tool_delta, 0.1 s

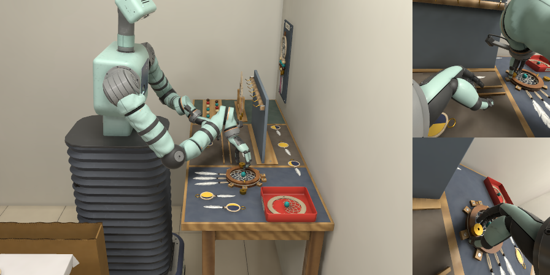R 144 763 1381, 0 100 0, 57 -1 -82, 34, tips 12 16 104, 20 62 105, 6 62 105. L 29 719 1524, 18 67 -72, -97 0 -24, 20, tips 13 -17 105, 13 -62 105, 5 -36 62. Base. Camera 798, 0 42 91, 100 0 0

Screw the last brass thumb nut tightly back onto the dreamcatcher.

R500500490500500500501t500500499i500500500m500500500 L500500500500500500501t500500500i500500500m500500500 B500500500
